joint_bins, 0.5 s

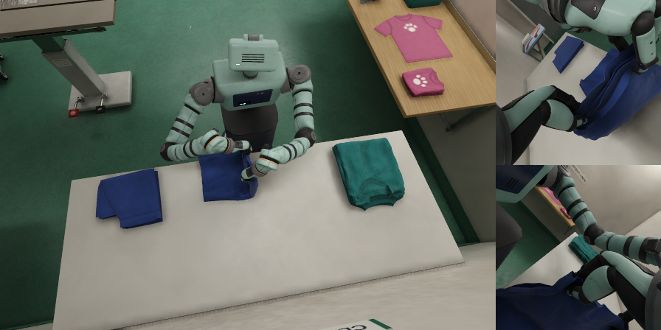R joints 63 52 -18 126 130 -96 20, 396 -81 216, 0 21 -98, 4 98 21, 2, tips 12 26 104, 18 40 105, 3 41 107. L joints 93 12 -30 71 117 -128 24, 522 -80 213, 0 21 -98, -3 98 21, 0, tips 14 -38 104, 18 -49 105, 5 -48 104. Torso joints 170. Base. Camera 833 -152 1147, -37 7 -93, 18 98 0

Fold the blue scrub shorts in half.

125 145 149 122 157 125 119 0 128 128 128 128 128 128 128 128 128 159 116 121 90 131 133 121 0 128 128 128 128 128 128 128 128 128 127 128 128 128
